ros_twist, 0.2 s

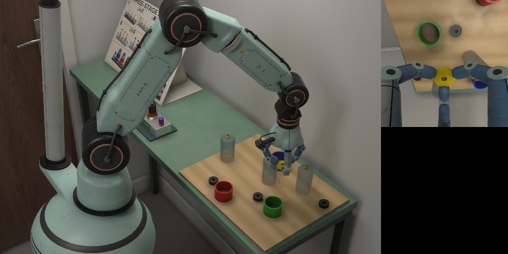R 414 -195 978, 0 0 -100, 55 84 0, 27, tips 0 -22 132, 18 11 132, -18 10 132. Base. Camera -465 -1045 1991, 45 67 -59, 83 -56 -1

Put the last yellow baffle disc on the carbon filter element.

twist: {linear: {x: -0.053, y: 0.235, z: 0.020}, angular: {x: 0.00, y: 0.01, z: 0.04}}
gripper: {position: 0.012}
thumb: {thumb_x: 0.000, thumb_y: 0.000, thumb_z: 0.000}
index: {index_x: 0.000, index_y: 0.000, index_z: 0.000}
middle: {middle_x: 0.000, middle_y: 0.000, middle_z: 0.000}
cmd_vel: {linear: {x: 0.000, y: 0.000}, angular: {z: 0.00}}
